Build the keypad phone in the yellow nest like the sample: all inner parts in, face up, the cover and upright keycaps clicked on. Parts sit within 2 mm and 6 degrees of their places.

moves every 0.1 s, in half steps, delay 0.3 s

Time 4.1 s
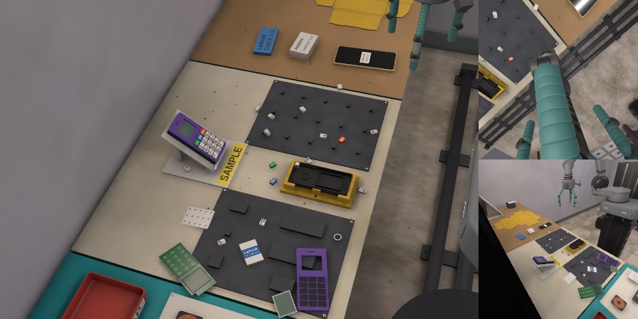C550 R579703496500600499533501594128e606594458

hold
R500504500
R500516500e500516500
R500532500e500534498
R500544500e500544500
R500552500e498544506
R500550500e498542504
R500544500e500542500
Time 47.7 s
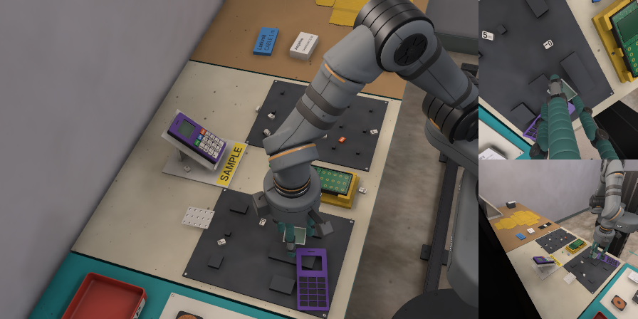C550 R510750414503600509513491599052e544634421

R522494586488418493500
R524494586488418495500
R522496586488420495500
R521498580490424497500
R518502569490432497500
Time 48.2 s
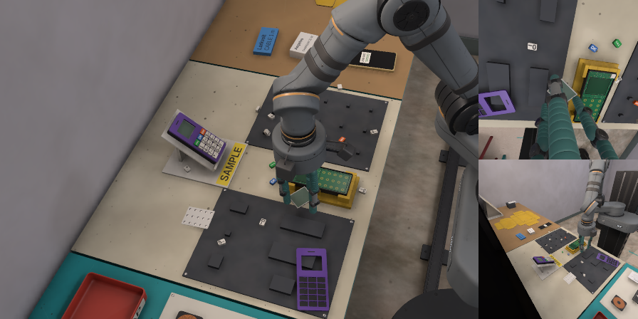C550 R516748437507600501441503581052e550631437

R513506547494454500500
R506508524498474500500
R503506508
hold
R500500500500500500500
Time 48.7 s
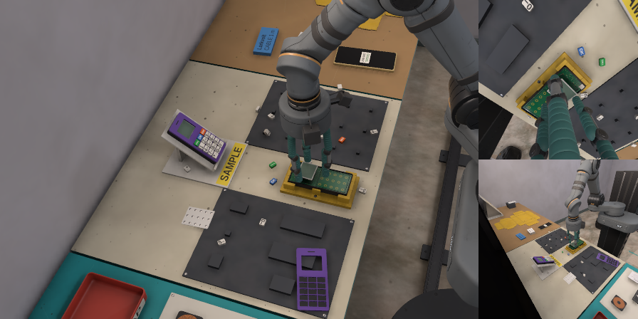C550 R521749454509600496408509537052e554632450

hold
hold
R498502498502500506500
R496506498501500514500
R498510498503502516500
R498510496503502516500
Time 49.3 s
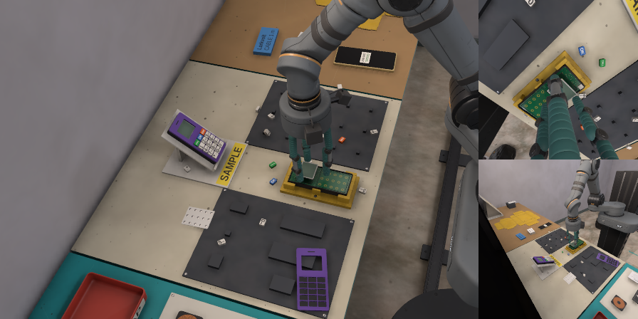C550 R521749455508600497406509534052e554632451

R498508498501500510500
R498504500
hold
hold
R502500500
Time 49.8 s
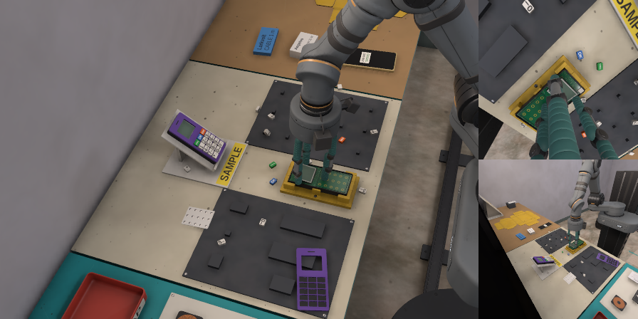C550 R520751454497600499406497535052e558631450

R504500500
R502500500502500500500
R500500498506500498500
hold
R500500500502500498510
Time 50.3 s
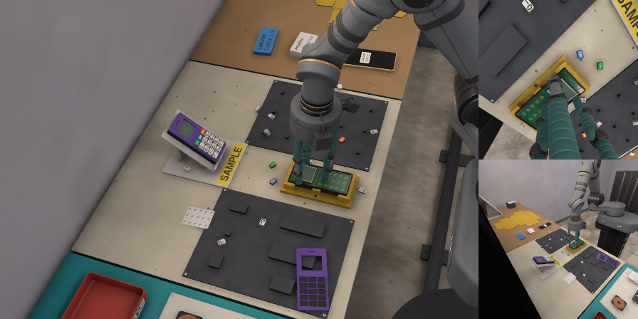C550 R521752455497600499406497535052e558631450

R500500500500500500508
hold
hold
hold
R500494500
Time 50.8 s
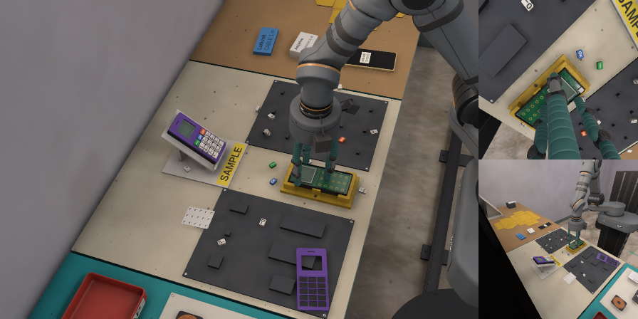C550 R521752454497600501406497535060e557631449

R502488500498500498500
R502484500498500496500
R500482500498500496500
hold
hold
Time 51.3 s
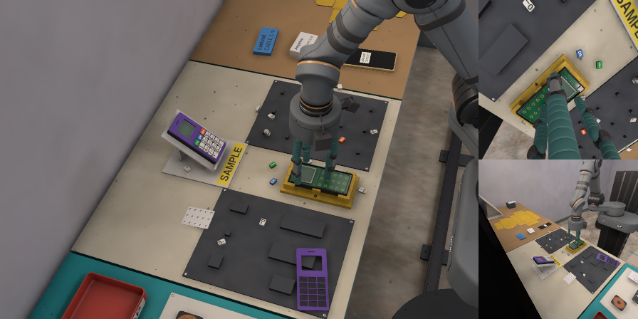C550 R521750454498600501406498535060e558630449

hold
R500500500
hold
R494496498
R484494495500500498503
R457496485
R432502473498500498505e453526489
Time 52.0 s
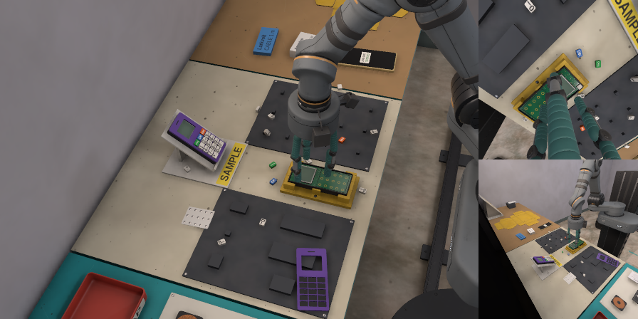C550 R521748454500600500406500535060e559629449

R412508464498498496500
R406514462
R400516459498498498500
R400514459498498498504
R398514461498498498500
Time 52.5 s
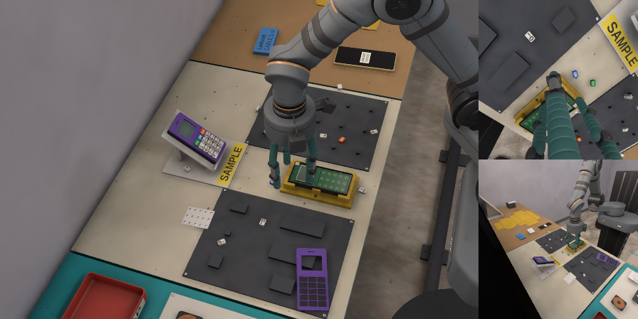C550 R510748450502600499406502535065e549634446

R400514461498498498500
R400514461498498500500
R406514464498498500500
R428510473500498500500
R451506483
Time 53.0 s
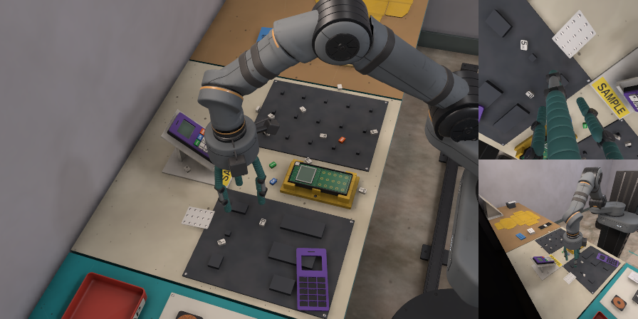C550 R481752438507600497406507532069e526647439

R476502492
R492500499500500502500
hold
hold
R496506500
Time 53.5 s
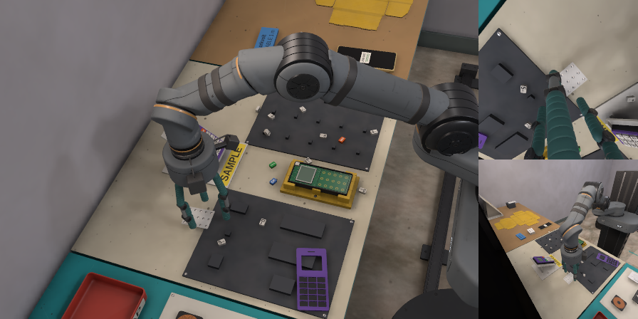C550 R464754432508600497405509531069e513658432

R494512502
R492520501
R494520502
R496516500502498500500
R498510500
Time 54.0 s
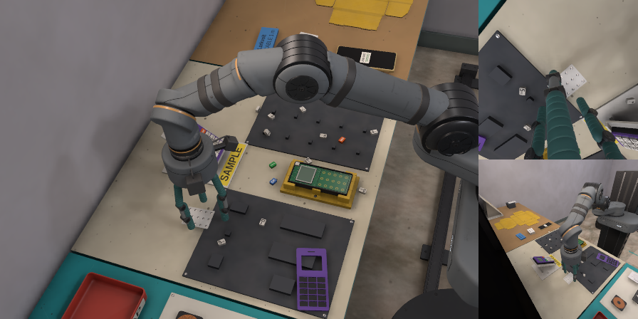C550 R463755432508600496405508531069e512660432

hold
R500500500500500500486
hold
hold
hold
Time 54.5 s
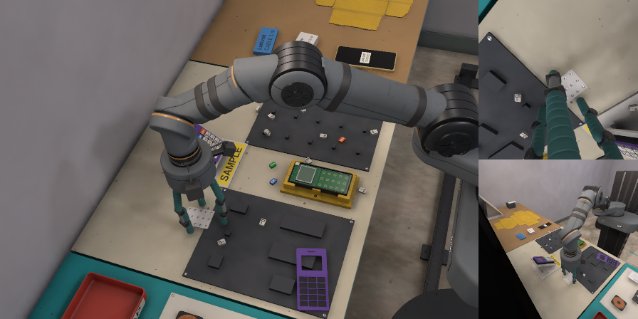C550 R462759432508600497405508530069e511662432

hold
hold
R500498500
R500492500500502500500
R504484502500506500500
R516476505502522500500
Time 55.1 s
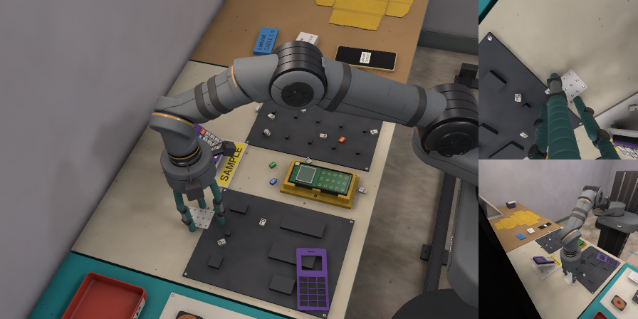C550 R463759432508600497405508530057e511662432

R531474510504544500500
R551478515504568500500
R565484518506588500500
R571488521506598500500
R573488521506600498500
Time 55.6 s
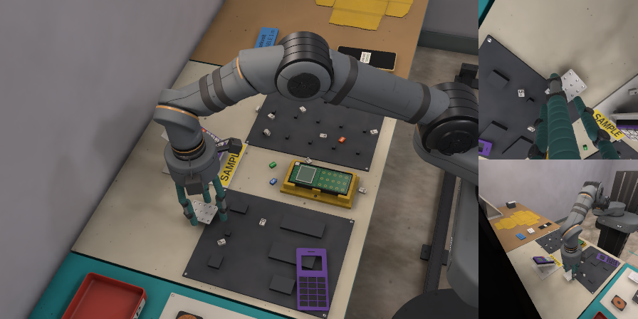C550 R466754433507600498412507546057e514657433

R573488521504600498500
R571488521504598500500e559466522
R571488521504598500500e557468520
R573488523504600498500
R571492521502600498500
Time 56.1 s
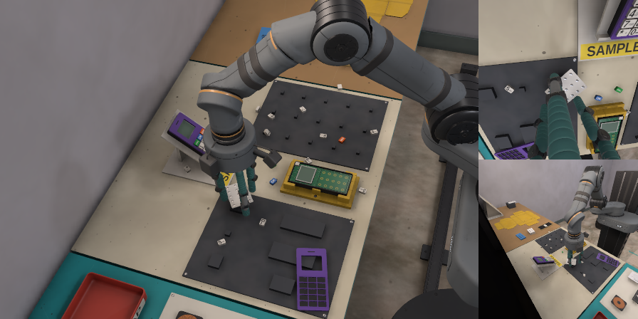C550 R484751439505600498479503598057e529643438

R571494519502600500500
R573494521504600500500
R571494521504600500500
R569498521502598500500
R571500521500598500500
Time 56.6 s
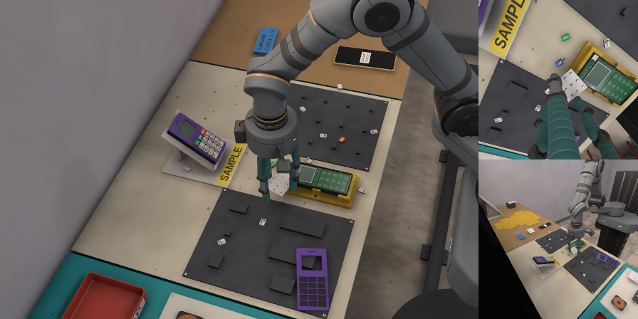C550 R503748444503600499565499576057e544634443

R567502520500594500500
R559504518502584500500
R541508513502558500500
R524510506500532500500
R508506501500512498500
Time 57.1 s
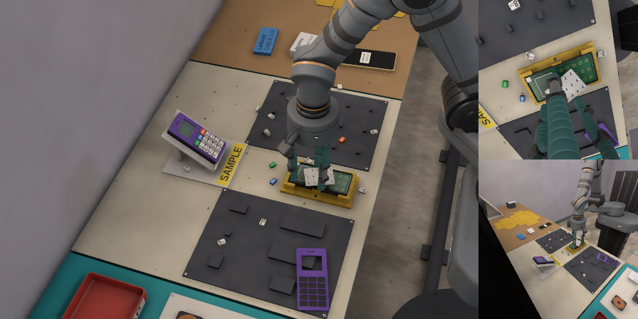C550 R522748450501600499600499495057e558627446

R502502500
hold
R500500500500500500500
R500500500500500502500
R500500500501500508500e520496501
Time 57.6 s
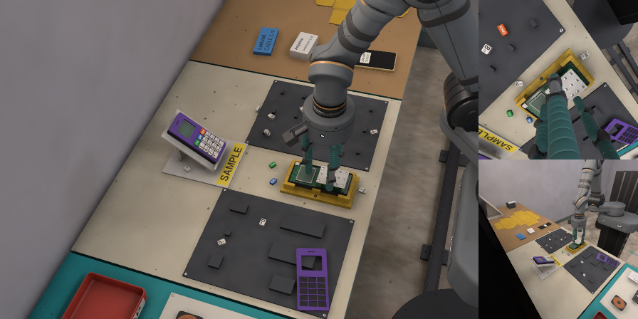C550 R528749451501600500594499466057e560626447

R502502498503500516500e536498502
R504504498503500522500
R504504498503500522500e538496500
R502506498501500514500
hold
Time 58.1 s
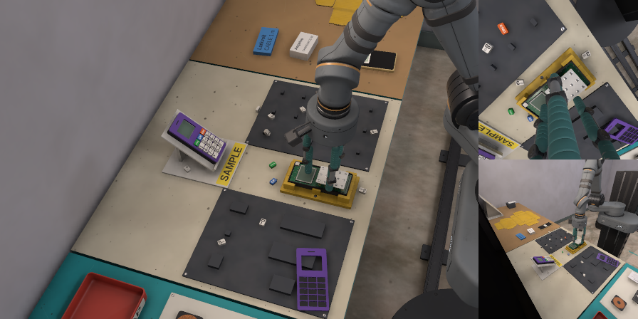C550 R528750451495600501594505466057e564626447

hold
R500502500500500500500
Re506504502
R504502500
R504502498502500498500
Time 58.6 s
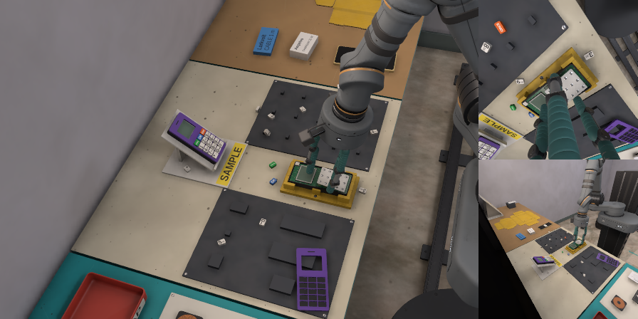C550 R529751451484599503593516466057e569626447

R500502498504500498500
hold
R498502500502500500508
hold
R500500500
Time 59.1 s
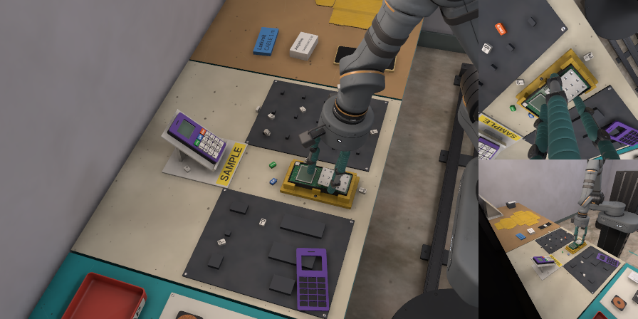C550 R530751451485599505593516467057e569626447

hold
hold
R500494502498502496500e502500502
R500488502497502488500e500500504
R502488498493500482500
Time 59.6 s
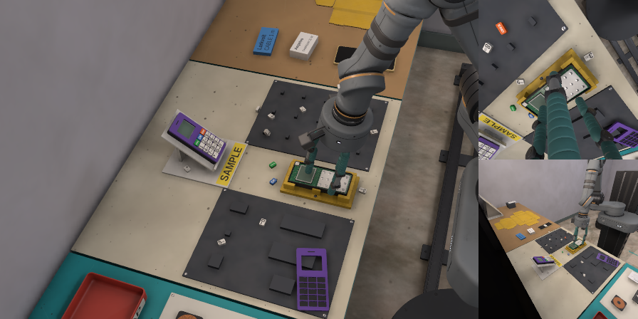C550 R529751451485599506593516467065e569626446

R504492498491498477500
R502496498493500484500
hold
hold
hold
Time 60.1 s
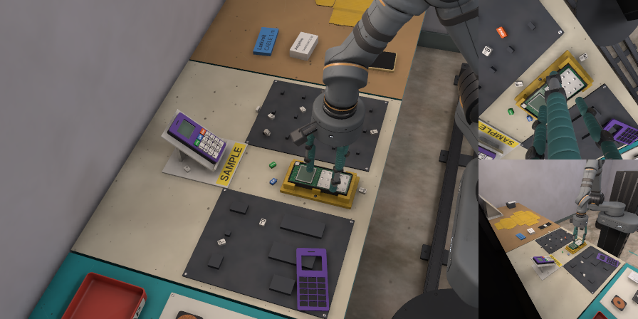C550 R530748451497600501594503466065e567627448

R500502500500500500496
R502502500500500500485
R504502498
R506504496502500500480
R508504497
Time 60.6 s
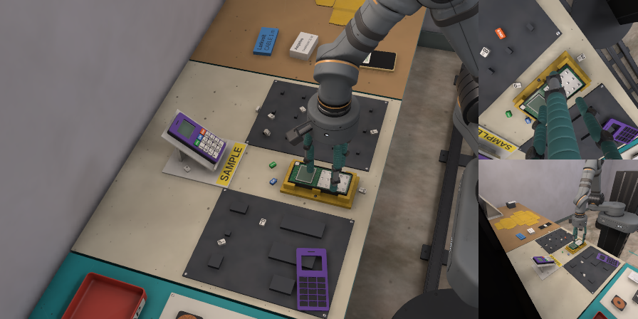C550 R530748451500600500594500466065e565627448

R508504497500500500486
R508504499
R508506499500500500489
R506508496
R504508498
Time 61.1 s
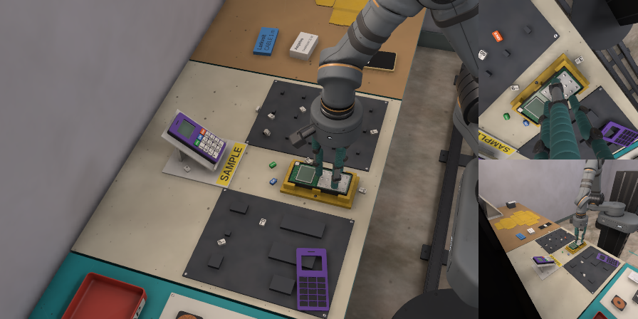C550 R532749450500600500594500466035e566627447

R502508500
R500508500
R500508500
hold
R500502500
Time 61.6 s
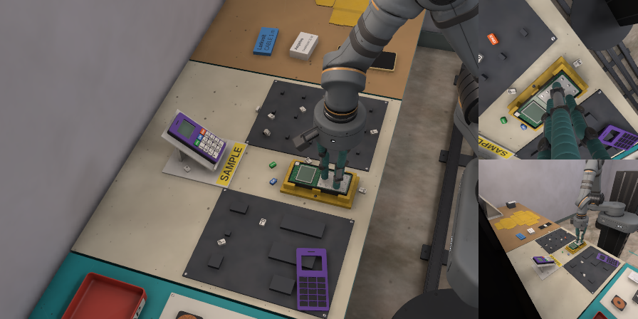C550 R533751450500600500594500466024e565628447

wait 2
R500502502
R498502502
hold
R498502502
R498502504
R498502504500502500500
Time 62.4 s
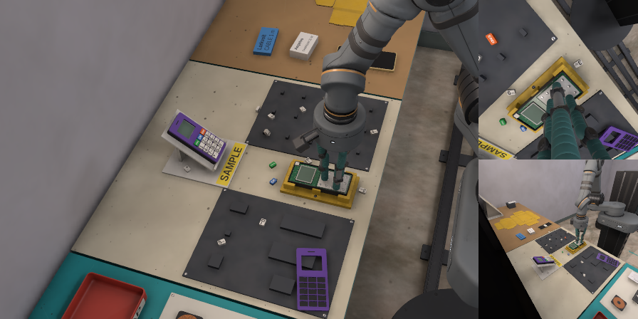C550 R533752450500600500594500466024e564628447

hold
R498498502
R498492500500500502506
R500486500
R502482500500500500515
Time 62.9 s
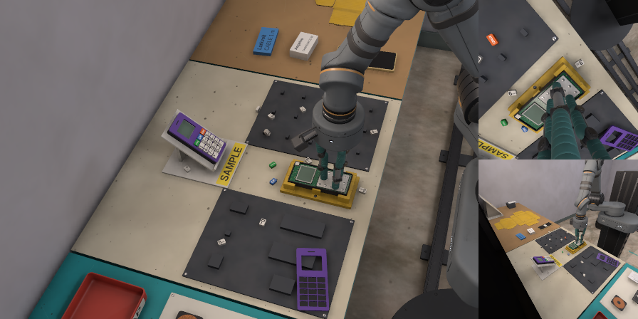C550 R533752450500600500594500465024e564629448

R500482500
R498484500500500500507
R500488500
R500492500
hold
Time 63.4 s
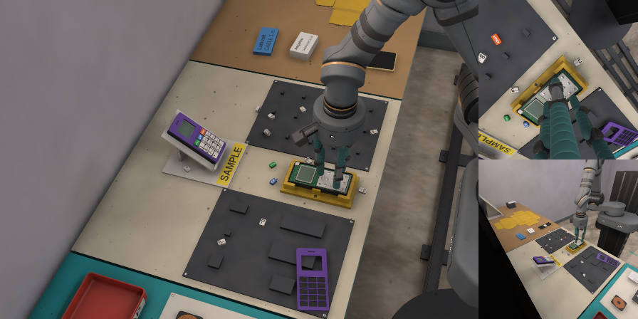C550 R533749450500600500594500465040e567627448

hold
hold
R498496496
R497492488500498500510
R492494467502494500500
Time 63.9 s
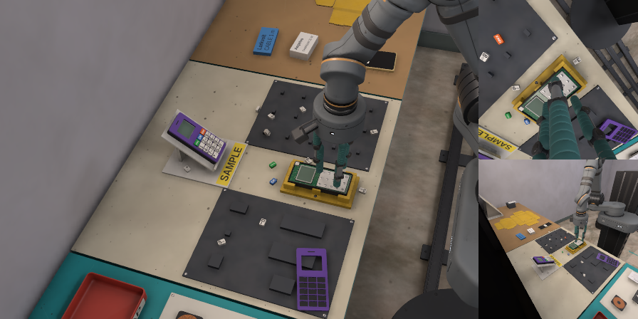C550 R533747450500600500594500465044e568626448

R489500447502492500520
R486506433502490500500
R485508427502488500518
R483510423502486502500
R483510421502488502520
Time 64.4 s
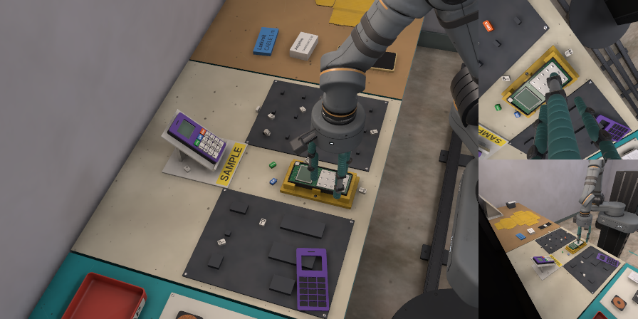C550 R531746442499600501595501469064e568625444

R485510423502488502500
R483512421502488500511
R483512417500486500500
R482512413502486500500
R482512409502486502500
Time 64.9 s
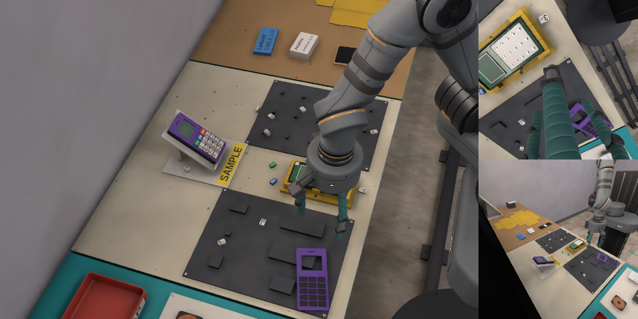C550 R526749422498600504598503480090e561626432

R482512409502486502500
R485510427500488502500e483520455
R489506453500492500500
R495502480
hold
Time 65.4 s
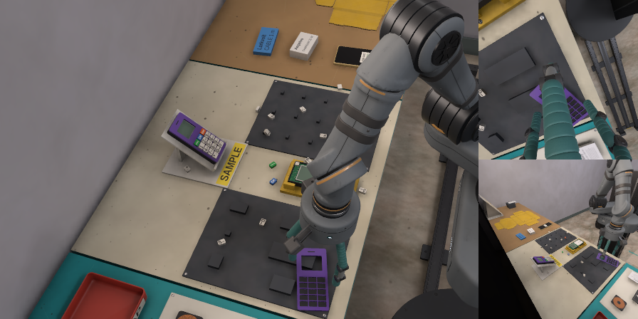C550 R521752398497600506600504493096e553630415

hold
hold
hold
hold
R502506504
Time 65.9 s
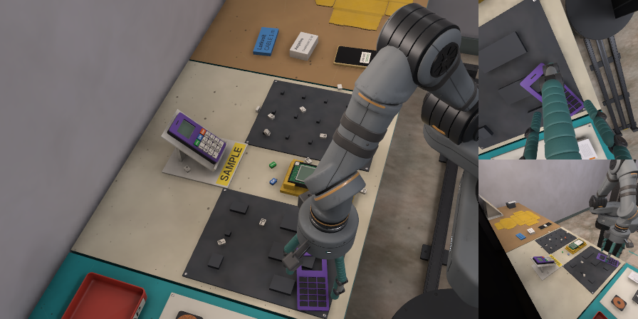C550 R520753394497600506600504496096e551632411

R501514508
R501520512
R499520512
R499516508
R500510502
hold
